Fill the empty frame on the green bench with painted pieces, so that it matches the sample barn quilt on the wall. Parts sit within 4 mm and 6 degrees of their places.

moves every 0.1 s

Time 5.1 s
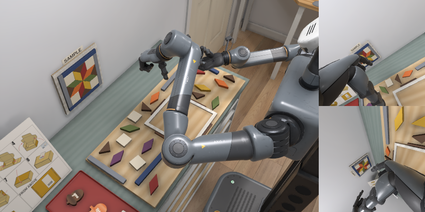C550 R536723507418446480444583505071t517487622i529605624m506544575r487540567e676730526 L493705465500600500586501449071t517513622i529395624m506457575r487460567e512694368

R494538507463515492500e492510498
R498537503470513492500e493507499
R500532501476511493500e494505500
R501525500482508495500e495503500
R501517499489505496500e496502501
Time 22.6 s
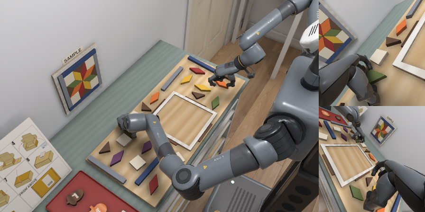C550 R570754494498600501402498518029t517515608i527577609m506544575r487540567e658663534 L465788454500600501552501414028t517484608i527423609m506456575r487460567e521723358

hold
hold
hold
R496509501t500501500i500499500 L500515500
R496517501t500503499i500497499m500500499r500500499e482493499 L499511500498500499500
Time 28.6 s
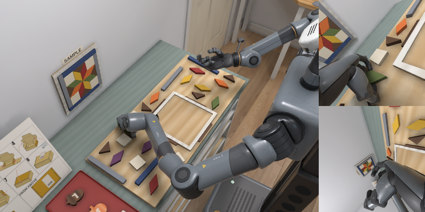C550 R546717506422440486438578512025t517518608i527575609m506544575r487540567e676696536 L465789455500600500552500414024t518482607i526427607m506456573r487459566e521723358

R492510521452513508500e486532503
R493516516456512507500e485530503
R494521511460510506500e483525503
R495523506465509504500e482522502
R495523503470508503500e483518502
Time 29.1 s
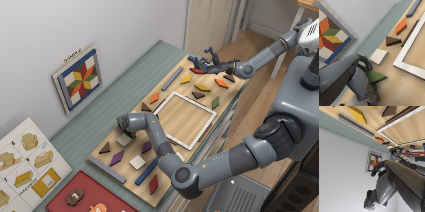C550 R544727514433443547427562471025t517518608i527575609m506544575r487540567e667711538 L465789455500600500552500414024t518482607i526427607m506456573r487459566e521723358

R496523500474506502500e484515501
R497520498479505502500e486511501
R498517497484504501500e488508501
R498512497489503500500e492507500
R498508499494501500500e495503500
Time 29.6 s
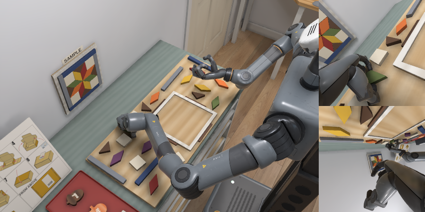C550 R544736514439459567422548459025t517518608i527575609m506544575r487540567e660717538 L465789455500600500552500414024t518482607i526427607m506456573r487459566e521723358

R498503500497500500500
hold
hold
hold
R498501501501500499500
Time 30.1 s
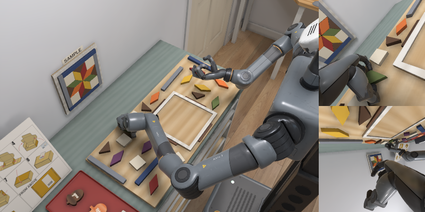C550 R544736514439460568422548458025t517518608i527575609m506544575r487540567e660717539 L465789455500600500552500414024t518482607i526427607m506456573r487459566e521723358

R498499502503500499500
R498495503506499499500e505499499
R499491504509498499500e509497498
R500488504513497499500e512494499
R500485504517496499500e513492499
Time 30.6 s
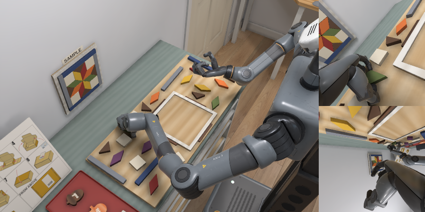C550 R544731515436450558425556465025t517518608i527575609m506544575r487540567e663715538 L465789455500600500552500414024t518482607i526427607m506456573r487459566e521723358

R500484504521495498500e515490498
R501482503525495496500e517487497
R502481500529494495500e518484497
R502482497533492495500e518481497
R503486494536491494500e518479496
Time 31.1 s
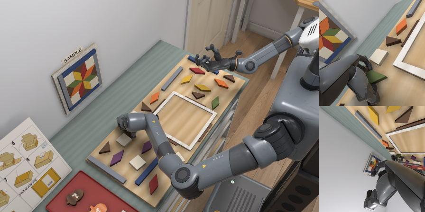C550 R546720513426435519433574491025t517518608i527575609m506544575r487540567e672708537 L465789455500600500552500414024t518482607i526427607m506456573r487459566e521723358

R503489490540491492500e516477496
R504494485543489491500e515474496
R504500481545487490500e511473496
R505507479547486489500e509471496
R507513479549484488500e505469496
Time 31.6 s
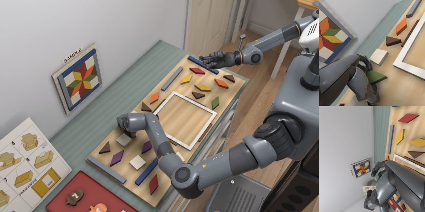C550 R549721502419463455444572541025t517518608i527575609m506544575r487540567e679693535 L465789455500600500552500414024t518482607i526427607m506456573r487459566e521723358

R509520479550482488500e501467497
R511525480550480488500e497468496
R513528483549478487500e494471496
R514530486547478487500e490472498
R515530490546477488500e485473498
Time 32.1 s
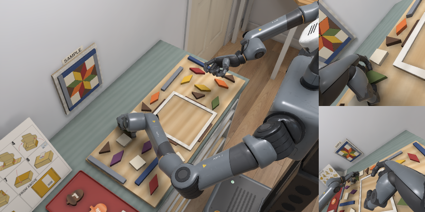C550 R558737491444540428435533569025t517518608i527575609m506544575r487540567e677677533 L465789455500600500552500414024t518482607i526427607m506456573r487459566e521723358

R514529494544476488500
R513525498541476489500
R512522501537476490500e481482501
R510518503534478491500e482487501
R508515504531480492500e481489501
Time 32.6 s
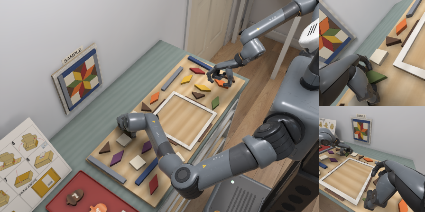C550 R566751492482590460412504548025t517518608i527575609m506544575r487540567e668667533 L465789455500600500552500414024t518482607i526427607m506456573r487459566e521723358

R505509504527481493500e482490501
R503507504524483494500e484493501
R501505503520486496500e485495501
R499503502516488497500e488497501
R499501502512491497500
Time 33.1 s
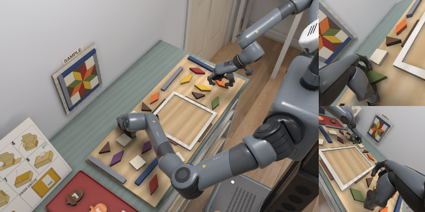C550 R569754495497600495403498523025t517518608i527575609m506544575r487540567e660664534 L465789455500600500552500414024t518482607i526427607m506456573r487459566e521723358

R498501502509493498500
R498501502505496499500
hold
Re501503501
hold
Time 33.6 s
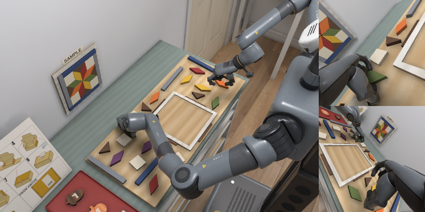C550 R569754495498600501402498518025t517518608i527575609m506544575r487540567e658663534 L465789455500600500552500414024t518482607i526427607m506456573r487459566e521723358

hold
R498507500 L499503499
R498516500e483493499 L499499498500500500500
R498526500e470489497 L499498499
R499532500e461490496 Lt500502500i500497501m500500502r500500501
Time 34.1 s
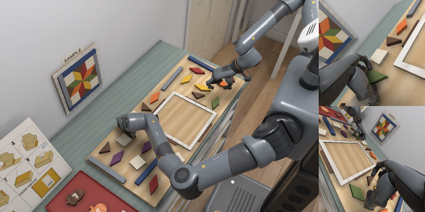C550 R568762496499600501402499518025t517518608i527575609m506544575r487540567e651661534 L465788454500600500551500414026t518483607i527425609m506456573r487459566e521723358

R501533500e462496497
R501529500e470503499 Li500498500
R501519500
R500511500
hold
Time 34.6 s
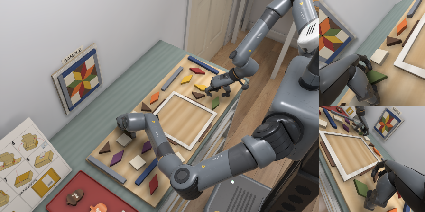C550 R568774496499600501402499518025t517518608i527575609m506544575r487540567e638661533 L465788454500600500552500414028t517484608i527423609m506456575r487459567e521723357

hold
hold
Li500501500
hold
hold
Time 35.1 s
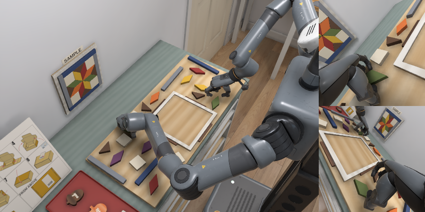C550 R568774496499600501402498518025t517518608i527575609m506544575r487540567e637662533 L465788454500600500552500414028t517484608i527423609m506456575r487459567e521723357

hold
hold
R502500499
hold
hold
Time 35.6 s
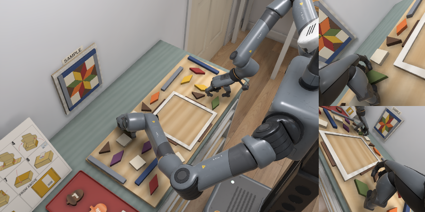C550 R569774495499600501402498518025t517518608i527575609m506544575r487540567e638662533 L465788454500600500552500414028t517484608i527423609m506456575r487459567e521723358

hold
R500493500
R500485500
R501475500
R501468500
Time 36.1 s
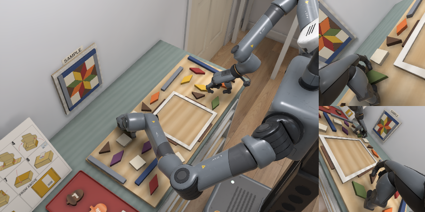C550 R569766495498600501402498518025t517518608i527575609m506544575r487540567e643659532 L465788454500600500552500414028t517484608i527423609m506456575r487459567e521723358

R500467500e530493497
R500472500e527499499
R499481501e518502500
R499490500e510502500
R499496500
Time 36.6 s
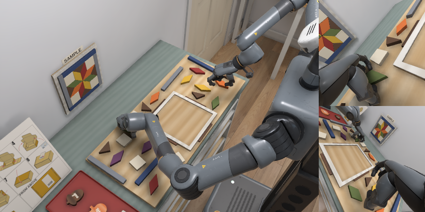C550 R569755495498600501402498518025t517518608i527575609m506544575r487540567e655657531 L465788454500600500551500414028t517484608i527424609m506456575r487459567e521723358

R500499500
hold
hold
hold
R500499499499501500500
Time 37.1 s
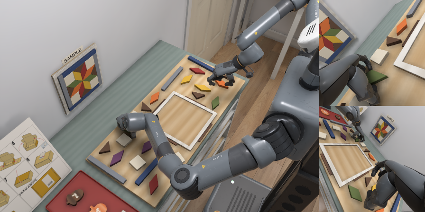C550 R569755495498600501402498518025t517518608i527575609m506544575r487540567e655658531 L465788454500600500552500414028t517484608i527423609m506456575r487459567e521723358

R499499498496503501500
R499498497492505502500e505501500
R498497496488507503500
R497494495485509504500e511503500
R496493493482511505500e513504500
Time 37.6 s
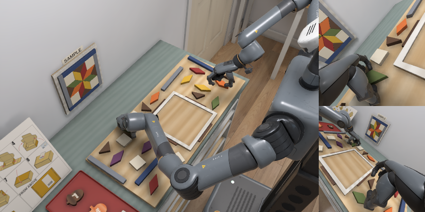C550 R567752493492598481405498531025t517518608i527575609m506544575r487540567e659659532 L465788454500600500552500414028t517484608i527423609m506456575r487459567e521723358

R493489491478512506500e515507501
R491486490474514507500e517510502
R489481491470515509500e518512501
R487476490467516510500e519515502
R484470491463517511500e518519503
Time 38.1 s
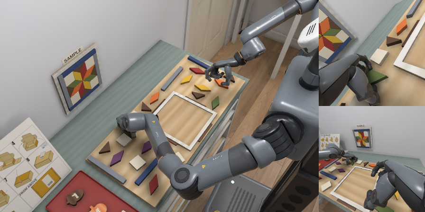C550 R560741486467572440416507554025t517518608i527575609m506544575r487540567e668664532 L465788454500600500552500414028t517484608i527423609m506456575r487459567e521723358

R483465493460517512500e517522503
R482460497457517513500e515525504
R483456501453516514500e513528505
R483453506450515515500e508532506
R486453512449514515500e506533506
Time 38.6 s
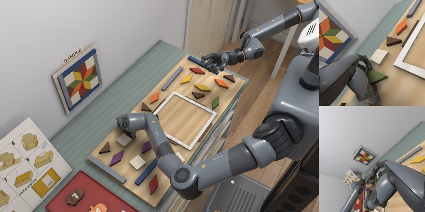C550 R550716486436496423428537559025t517518608i527575609m506544575r487540567e675677534 L465788454500600500552500414028t517484608i527423609m506456575r487459567e521723358

R489456518447513515500e501535506
R492460522446511516500e496537507
R494468525446509516500e490537508
R496477527446507515500e487534508
R496487527447506514500e481533508
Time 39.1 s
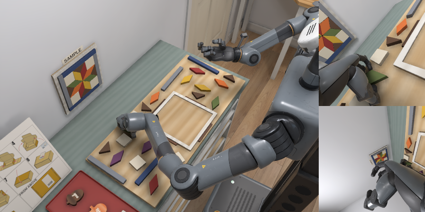C550 R547696501439423479421557521025t517518608i527575609m506544575r487540567e672695538 L465788454500600500552500414028t517484608i527423609m506456575r487459567e521723358

R496498524449505512500e475531507
R497508519451504511500e472527507
R497516514454503510500e470526505
R496522508458503508500e466522504
R496527502461502506500e465516503
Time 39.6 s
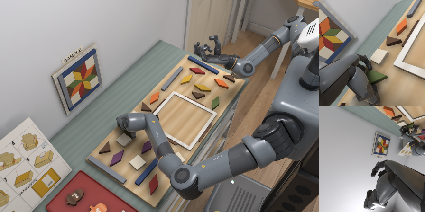C550 R545704511456426551411541481025t517518608i527575609m506544575r487540567e656709542 L465788454500600500552500414028t518484608i527423609m506456575r487459567e521723358

R497530497465502504500e465511502
R499531493470503503500e465509501
R501530490474504502500e464507500
R502529489478503501500e467503499
R504527489481503500500e469500498
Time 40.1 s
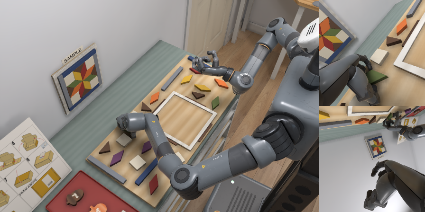C550 R546721507462458582408523470025t517518608i527575609m506544575r487540567e638713542 L465788454500600500552500414028t518484608i527423609m506456575r487459567e521723358

R506524490485504500500e471498498
R506520490488504500500e473497498
R506517492491503500500e477496497
R507514493493503500500e481496498 L500500500
R506511495495503500500e484498497
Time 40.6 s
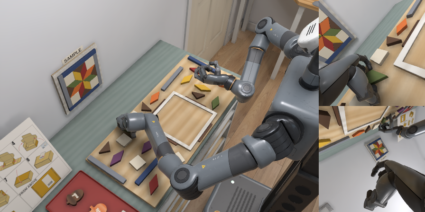C550 R549731503467474591406517471025t517518608i527575609m506544575r487540567e625712541 L465788454500600500552500414028t517484608i527423609m506456575r487459567e521723358

R505508496496502500500e487497498
R504506498e491497498
R503503499499501500500e495498499
R501501499
hold
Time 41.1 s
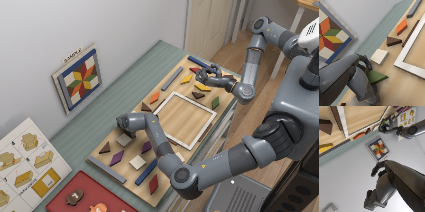C550 R551734502469476592405516473025t517518608i527575609m506544575r487540567e620711540 L465788454500600500552500414028t517484608i527423609m506456575r487459567e521723358

R500500500
hold
hold
R499500499
R494500496501503501500e493511495
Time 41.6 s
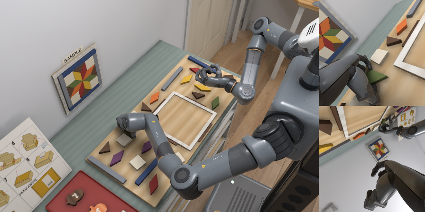C550 R550734502470476592405516473025t517518608i527575609m506544575r487540567e620711540 L465788454500600500552500414028t517484608i527423609m506456575r487459567e521723358

R487500493502507501500e487525488
R483501491501510500500e484534481
R483501492500512498500e485535478
R488501494499511498500e488529480
R494501496499507498500e493518486
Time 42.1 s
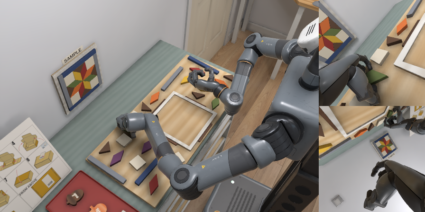C550 R543734498487476596402518491025t517518608i527575609m506544575r487540567e613726531 L465788454500600500552500414028t517484608i527423609m506456575r487459567e521723358

Re498508494
R500500500500501500500
hold
hold
hold
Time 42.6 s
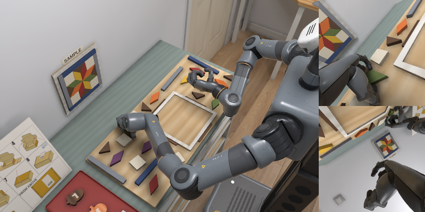C550 R543734498489476596402518493025t517518608i527575609m506544575r487540567e612729529 L465788454500600500552500414028t518484608i527423609m506456575r487459567e521723358

R499499501500499500500
R498497502
R496495503500498501500e506501502
R493493505501496501500e512504503
R492490507502495501500e515504504
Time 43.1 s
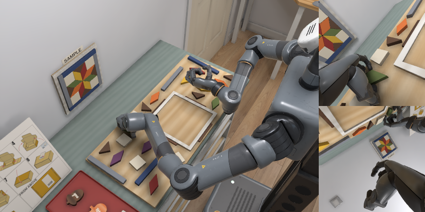C550 R541732500485475596402518489025t517518608i527575609m506544575r487540567e615729530 L465788454500600500552500414028t518484608i527423609m506456575r487459567e521723358

R491486509502495502500e516503505
R489482511504494503500e519503505
R489478513506493503500e523503506
R490475514509492502500e526501507
R492470516512492502500e529500507
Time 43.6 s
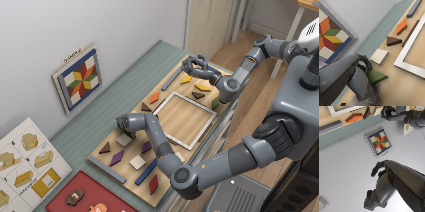C550 R535720506475465590403516479025t517518608i527575609m506544575r487540567e625730533 L465788454500600500552500414028t517484608i527423609m506456575r487459567e521723358

R495466518516492502500e533499507
R499464518521493502500e537497508
R504462518526494500500e541494507
R509463518531496497500e545491505
R513466516537499494500e547487504
